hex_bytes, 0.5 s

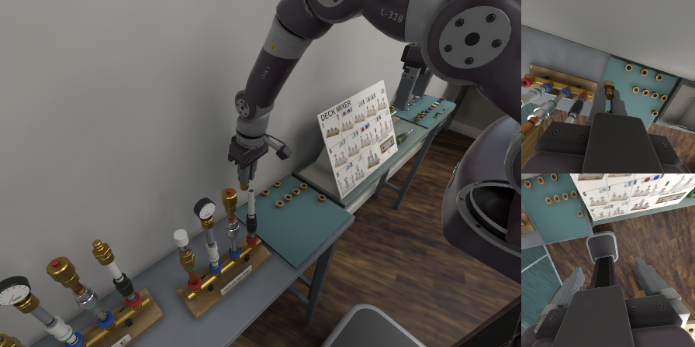R 373 294 638, 0 100 0, 72 0 69, 94. L -33 478 542, -10 99 8, 64 0 77, 13. Base. Camera 677, 1 65 76, 100 -1 0

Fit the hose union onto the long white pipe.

8008008008008008000005E85D22FC8138006A6FFE800800800
